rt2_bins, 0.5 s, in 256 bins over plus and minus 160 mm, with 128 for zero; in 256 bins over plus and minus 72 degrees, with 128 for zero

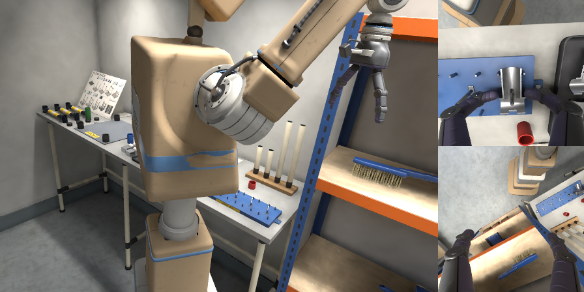R 364 -187 532, 0 0 -100, 0 100 0, 126, tips 0 -74 146, 0 74 147. L 216 337 27, 0 0 -100, -55 83 1, 41, tips 0 29 130, 0 -28 131. Base. Camera -172 -676 670, 35 85 -39, 94 -34 10

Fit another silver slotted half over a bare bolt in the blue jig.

0 128 128 128 128 128 128 0 128 128 128 128 128 128 123 133 170 128 128 127 173 128 128 128 128 128 128 128 128 128
